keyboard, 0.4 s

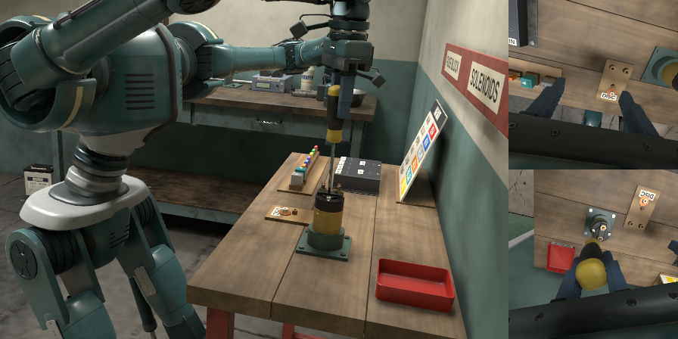R 161 147 863, 0 100 1, -19 -1 98, 29. L 193 245 1084, -1 100 1, -26 1 -97, 78. Base. Camera 428, 2 30 96, 100 -6 0

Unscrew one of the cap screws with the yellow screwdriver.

R> s1 e50 x29
